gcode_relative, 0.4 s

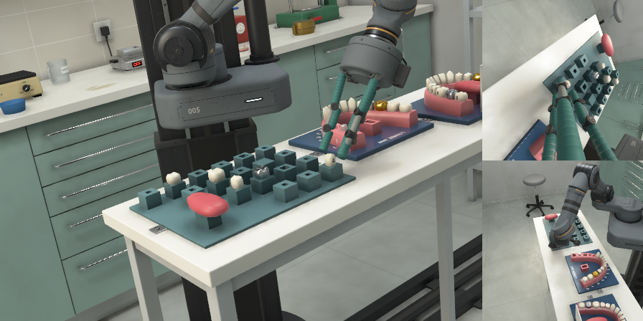R 421 210 24, 30 -53 -79, 53 -60 60, 31. Base. Camera 1458 -62 390, -94 9 -32, 14 98 -14

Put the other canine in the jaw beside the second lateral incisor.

G91 G1 X-3.7 Y6.8 Z23.3
